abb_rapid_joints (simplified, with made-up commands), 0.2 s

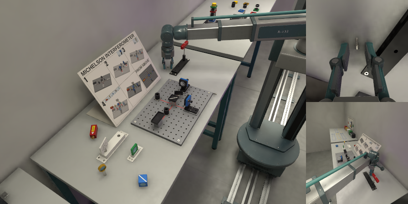R joints 67 86 134 134 -8 -85 83, 309 -683 17, -12 -7 -99, -51 86 0, 28. Torso joints 685. Base. Camera 1318 -129 800, -61 -41 -68, -51 86 -6
MoveAbsJ [66.8,85.8,134.2,134.2,-7.8,-85.0,83.2], v10, fine, tool0;
g_MoveTo 27.5;
Set_torso [685.0];
Set_base [0.0,0.0,0.0];

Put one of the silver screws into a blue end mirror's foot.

g_MoveTo 0.0;
